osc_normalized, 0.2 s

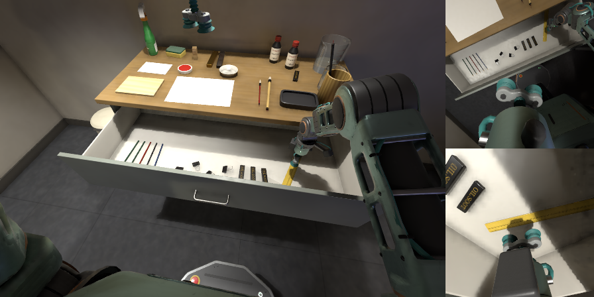R 626 -214 78, -1 0 -100, 94 -34 -1, 40. L 522 128 582, 2 -12 -99, -61 -79 8, 40. Camera 125 13 718, 62 10 -78, 17 -99 0

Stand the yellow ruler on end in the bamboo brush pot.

[-0.001, -0.009, -0.109, 0.000, 0.000, 0.000, -1.00, 0.000, 0.000, 0.000, 0.000, 0.000, 0.000, -1.00]
